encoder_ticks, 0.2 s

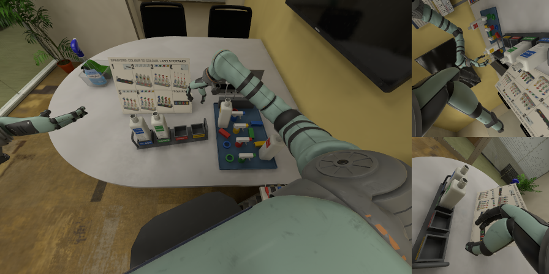R joints 44 43 -21 97 91 -93 18, 540 -192 231, 0 1 -100, 69 72 1, 37, tips 13 14 104, 20 64 106, 6 64 105. L joints 29 72 -19 111 133 -42 -114, 516 224 341, 87 -35 -34, 37 93 0, 81, tips 13 10 103, 18 -89 104, 3 -90 105. Torso joints 285. Base. Head -24 53. Camera 103 -30 650, 49 -24 -84, -40 -92 3
2550,2538,1810,3148,3087,995,2251,37,13,14,104,20,64,106,6,64,105,2377,2862,1828,3308,3562,1574,752,81,13,10,103,18,-89,104,3,-90,105,285,0,0,2048,1778,2647

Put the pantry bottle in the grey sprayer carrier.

2471,2610,1864,3190,3043,1018,2334,37,13,14,104,20,65,106,6,64,105,2379,2863,1827,3308,3561,1575,754,81,13,10,103,18,-89,104,3,-90,105,284,0,0,2048,1778,2646
